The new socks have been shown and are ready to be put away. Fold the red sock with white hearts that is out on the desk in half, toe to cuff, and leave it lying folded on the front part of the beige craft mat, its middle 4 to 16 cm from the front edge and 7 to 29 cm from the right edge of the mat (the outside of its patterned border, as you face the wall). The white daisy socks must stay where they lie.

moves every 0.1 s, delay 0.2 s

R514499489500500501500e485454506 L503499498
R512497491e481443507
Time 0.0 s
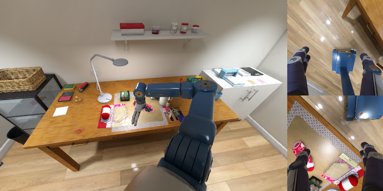C542 R496652369501600500441500419126t500425646i512574647m488574647e575577343 L348619269500600500559500581126t500575645i512426647m488426647e413529222

R515498494501498502500e492482503
R512498504503496503500
R516504510505493504500
R516506516507491505500
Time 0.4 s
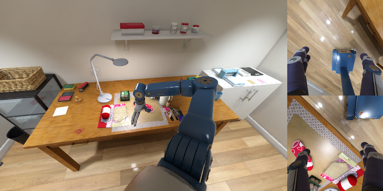C542 R495653370499600502443501418126t500425646i512574647m488574647e574572343 L348619270500600500559500581126t500575645i512426647m488426647e413529222

R516515519505490505500
R511504531513484505500
R505500540518478506500
R507488557526467504500
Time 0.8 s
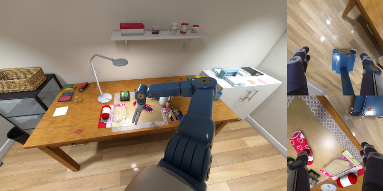C542 R494659381491599512457508410126t500425646i512574647m488574647e573571344 L348619270500600500559500581126t500575645i512426647m488426647e413529222

R511503542522471503500
R511496545528462499500
R511497552528464498500
R509481553536452491500
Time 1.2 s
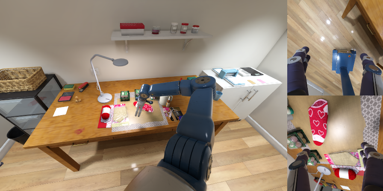C542 R491660403477590536499537407126t500425646i512574647m488574647e573573344 L348619270500600500559500581126t500575645i512426647m488426647e413529222

R503475535539446486500
R513479544541446481500
R509482523539446480500
R516469531548443474500
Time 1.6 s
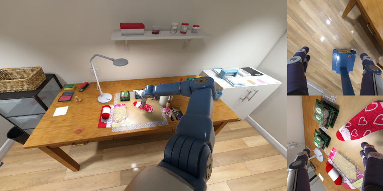C542 R490655425458572555559568456126t500425646i512574647m488574647e572571345 L348619270500600500559500581126t500575645i512426647m488426647e413529222

R510457525550436472500
R506466508545430462500
R501487483538428452500
R502497478534431454500
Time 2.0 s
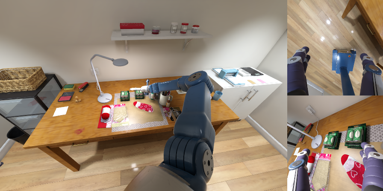C542 R489646436436561548573529561126t500425646i512574647m488574647e564565347 L348619270500600500559500581126t500575645i512426647m488426647e413529222

R506502478528433457500
R511505479521437461500
R518507481515442463500
R522506484509448467500
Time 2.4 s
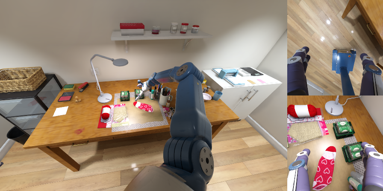C542 R490649429449584519488471595126t500425646i512574647m488574647e550558351 L348619270500600500559500581126t500575645i512426647m488426647e413529222

R524502486505454470500
R523499489503462474500
R522497491501470478500
R520495493499476482500
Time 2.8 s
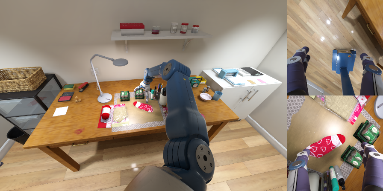C542 R498652424480598503422482560126t500425646i512574647m488574647e537556352 L348619270500600500559500581126t500575645i512426647m488426647e413529222

R516495494499483487500
R511495495500490492500
R508496495
R506496495500500498500
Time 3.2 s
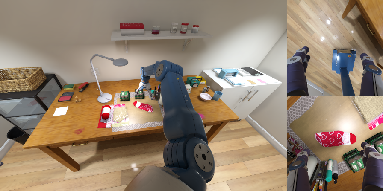C542 R503652423499600500407499536126t500425646i512574647m488574647e532556352 L348619270500600500559500581126t500575645i512426647m488426647e413529222

hold
hold
hold
hold
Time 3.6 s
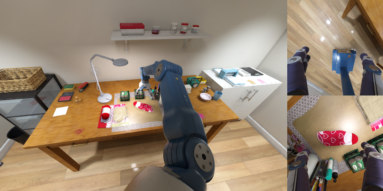C542 R503651423500600499407501536126t500425646i512574647m488574647e531556352 L348619270500600500559500581126t500575645i512426647m488426647e413529222

hold
R506497495
hold
hold
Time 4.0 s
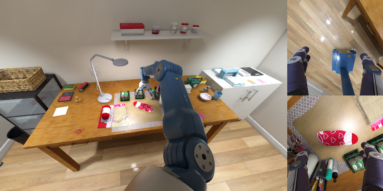C542 R503651423500600499407500536126t500425646i512574647m488574647e531556352 L348619270500600500559500581126t500575645i512426647m488426647e413529222

hold
R506498495 L502500498
R506503495e479521502 L502505498e487532509
R505511496e479530502 L502514498e487541509
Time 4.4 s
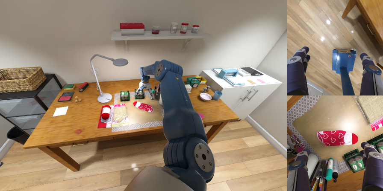C542 R504652423500600499407500536126t500425646i512574647m488574647e531556352 L348619270500600500559500581126t500575645i512426647m488426647e413529222

R505520496e478538502 L502522499e487548510
R504525496e477540502 L502527499e487550510
R504525496e478539502 L502526499e487549510
R504521495e479538502 L503523498e487547509
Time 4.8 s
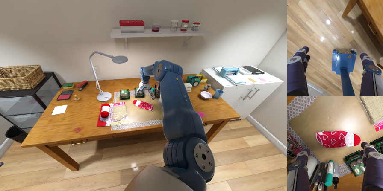C542 R504652423500600499407501536126t500425646i512574647m488574647e531557352 L348620270500600500559500581126t500575645i512426647m488426647e412530222

R505519495e480537502 L503521498e488547509
R505517496e481535501 L503519498e488546509
R505513496e482533501 L502514498e489544508
L502506499e489536508
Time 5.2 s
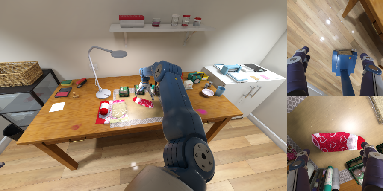C542 R504653423500600499407501536126t500425646i512574647m488574647e530557352 L348620270500600500559500581126t500575645i512426647m488426647e412530223

hold
hold
hold
L502500498
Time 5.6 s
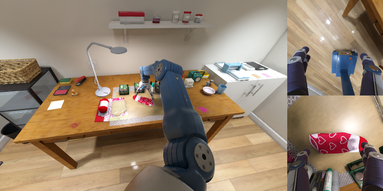C542 R503651423500600499407500536126t500425646i512574647m488574647e531556352 L348618270500600500559500581126t500575645i512426647m488426647e412530222

Rt500502500i500499500m500499500
R502498497t500506502i500496501m500496501
R501498497501501500500t500504500i500496500m500496500
R500498497t500506502i500495502m500495502
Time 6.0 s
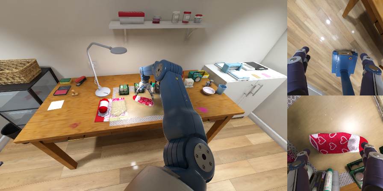C542 R503651423500600499407501536126t500427646i512572647m488572647e530556352 L347619270500600500559500581126t500575645i512426647m488426647e412530222

R500499497501501500500t500515503i500488503m500488503
R500499497t500502499i500497499m500497499
R500499497501501500500t500499498i500500498m500500498
R500498498t500496497i500502497m500502497
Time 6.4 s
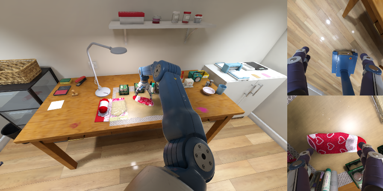C542 R501652424500600500407500536108t500438648i512563649m488563649e529557352 L347619270500600500559500581126t500575645i512426647m488426647e412530222

R500498498502501500500t500500499i500498499m500498499
R500498497t500503500i500496500m500496500
R500498497t500505501i500496501m500496501
R500498498501501500500t500516502i500488502m500488502
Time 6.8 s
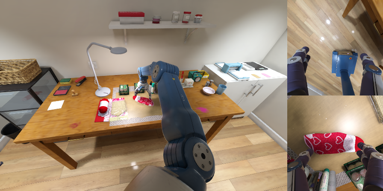C542 R500652425500600502407499537111t500435646i512563647m488563647e527557352 L347619270500600500559500581126t500575645i512426647m488426647e412530222

R500499498t500503500i500496500m500496500
R500499497502501500500t500500499i500498499m500498499
R500498497t500496498i500499499m500499499
R500498498t500500499i500497499m500497499
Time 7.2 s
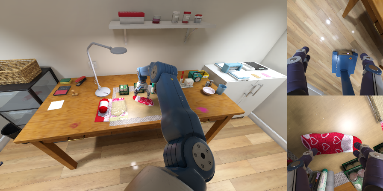C542 R498653425499600503407498537098t500442647i512557647m488557647e526558352 L347619270500600500559500581126t500575645i512426647m488426647e412530222

R501498498501500499500t500503500i500496500m500496500
R500499497t500505500i500496500m500496500
R500498497502501500500t500505500i500495500m500495500
R500498497
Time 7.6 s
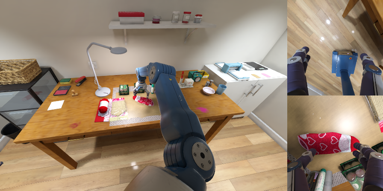C542 R496653426500600505407498537094t500443646i512554647m488554647e524558352 L347619270500600500559500581126t500575645i512426647m488426647e412530222

R501498498t500508500i500495500m500495500
R501499498501501500500t500508500i500495500m500495500
R500499498t500501500i500497500m500497500
R499498497501501500500t500510500i500489500m500489500
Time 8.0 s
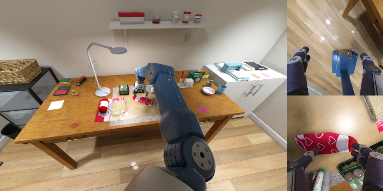C542 R494653427499600506407497537081t500451646i512548647m488548647e522559352 L347619270500600500559500581126t500575645i512426647m488426647e412530222

R500498497t500505500i500495500m500495500
R501498497502501499500t500507500i500495500m500495500
R501498497t500504500i500496500m500496500
R500498497502501500500t500505499i500492499m500492499
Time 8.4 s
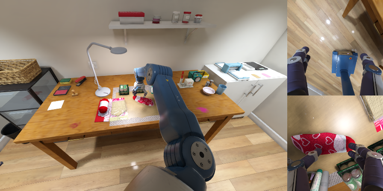C542 R492654428499600507407497538067t500457646i512541647m488541647e521560352 L347619270500600500559500581126t500575645i512426647m488426647e412530222

R500498497t500513498i500485498m500485498
R500498497t500505500i500496500m500496500
R501498498501501500500t500511499i500493500m500493500
R502499496t500498501i500504501m500504501
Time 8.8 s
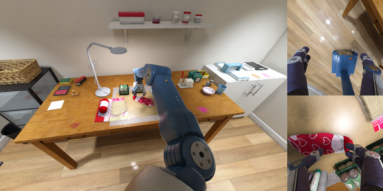C542 R490654429499600509408496538047t500467645i512531646m488531646e519560352 L347619270500600500559500581126t500575645i512426647m488426647e412530222

hold
hold
R505497496t500497500
R505497496
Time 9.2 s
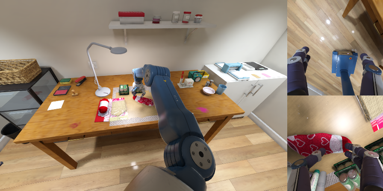C542 R490654429499600509408495538051t500465646i512534646m488534646e519561352 L347619270500600500559500581126t500575645i512426647m488426647e412530222

hold
R505498495
R505502495500500500500
R505507495499500501500
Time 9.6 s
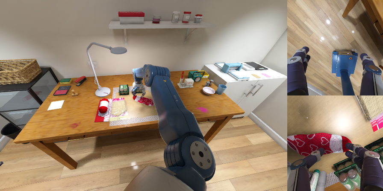C542 R490654429499600509408495538053t500464645i512534646m488534646e519561352 L347619270500600500559500581126t500575645i512426647m488426647e412530222

R505510495498500502500
R505510494
R505507494
R505505495500501500500
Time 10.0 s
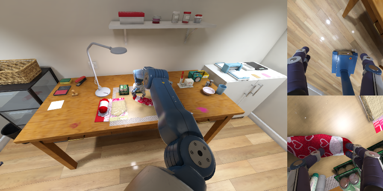C542 R490659429497600507408494538053t500464645i512534646m488534646e518565352 L347619270500600500559500581126t500575645i512426647m488426647e412530222

R505504495
R505504494
hold
hold
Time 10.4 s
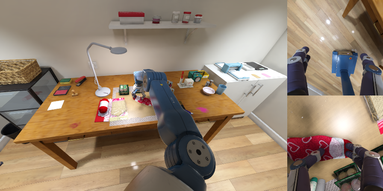C542 R490662429497600506408494538053t500464645i512534646m488534646e517568353 L347619270500600500559500581126t500575645i512426647m488426647e412530222

hold
hold
R505498495500500501500
R505498495500500502500
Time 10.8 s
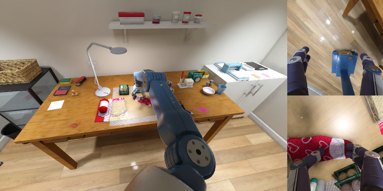C542 R490662429497600506408495538053t500464645i512534646m488534646e516568353 L347619270500600500559500581126t500575645i512426647m488426647e412530223

R507498494500501502500t500504500i500497500m500497500
R508498494501501502500i500495500m500495500
R508498494t500502500i500498500m500498500
R508498494501500501500t500506499i500495499m500495499
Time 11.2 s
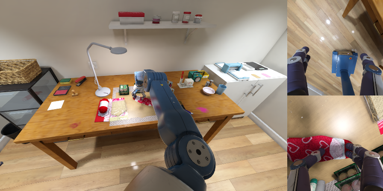C542 R490662429494600506408492538049t500467645i512533647m488533647e518568353 L347619270500600500559500581126t500575645i512426647m488426647e412530223

R508498494t500500501i500499500m500499500
R508499494501501501500t500503500i500497500m500497500
R508498495501501502500t500503501i500496501m500496501
R508498495t500504500
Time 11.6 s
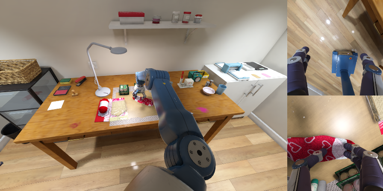C542 R491662428493600507408491538042t500471645i512530646m488530646e520565353 L347619270500600500559500581126t500575645i512426647m488426647e412530222

R508499495t500503501i500495500m500495500
R508499495501501501500t500500501i500499500m500499500
Rt500504500i500495499m500495499
Rt500508498i500492498m500492498
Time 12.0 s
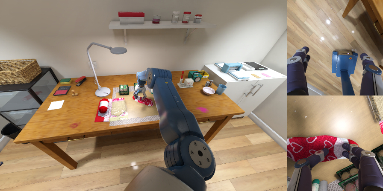C542 R492662428491599508408489538032t500476645i512525647m488525647e522564353 L347619270500600500559500581126t500575645i512426647m488426647e412530223

Rt500510497i500491497m500490497
Rt500508498i500492498m500492498
Rt500503500i500496500m500496500
Rt500499501i500499501m500500501
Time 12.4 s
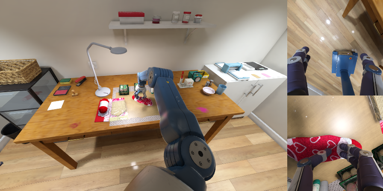C542 R493662428490599508408488538015t500485642i512517644m488517644e523564353 L347619270500600500559500581126t500575645i512426647m488426647e412530222

hold
R504497496501500501500t500497502i500501501
R503496497502500504500t500494502i500504501m500504501
R503496497503501505500t500489502i500510501m500510501
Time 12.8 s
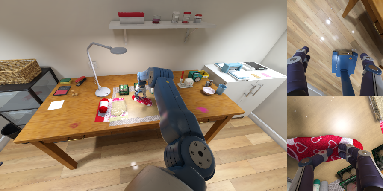C542 R493662428490599508408487538014t500485643i512516645m488516645e523563353 L347619270500600500559500581126t500575645i512426647m488426647e412530222

R503496497503501504500t500488502i500510501m500511501
R503497497t500486501i500511501m500511501
R502497498t500488501
R501498498499500499500t500487500i500507500m500506500
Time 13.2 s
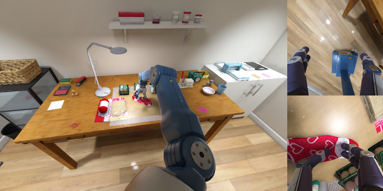C541 R492661428484598511409481537034t500475645i512526647m488526646e526561353 L347619270500600500559500581126t500575645i512426647m488426647e412530223

R501499498499500498500t500489500i500504500
R500499497499501497500t500488500i500505500m500505500
R501500497498501496500
R501500497499500496500
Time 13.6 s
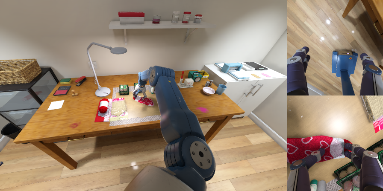C542 R491661429486599510409483538052t500463645i512532647m488532647e524563353 L347619270500600500559500581126t500575645i512426647m488426647e412530223

R502500496t500497501
Rt500500501
R504499495500501500500t500502501
Rt500503501
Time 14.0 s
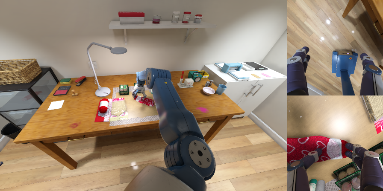C542 R490661429490599509408487537060t500458645i512534647m488534647e521565353 L348619270500600500559500581126t500575645i512426647m488426647e412530223

Rt500503501
Rt500503500
Rt500503500
Rt500503500
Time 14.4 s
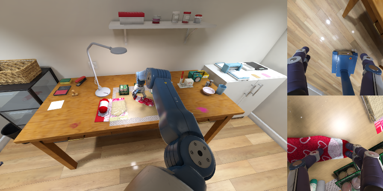C541 R490661429490599508408487538056t500462646i512534647m488534647e521565353 L347619270500600500559500581126t500575645i512426647m488426647e412530223

Rt500502500
hold
hold
R504500496499501497500
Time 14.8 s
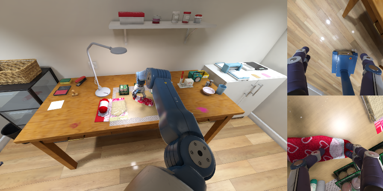C541 R490661429490599508408487538053t500465646i512534647m488534647e521565353 L347619270500600500559500581126t500575645i512426647m488426647e412530223

R504500496498501495500
R503501495498500494500
R503500493498500495500t500501500i500499500m500499500
R504500492498500496500t500504499i500496499m500497499
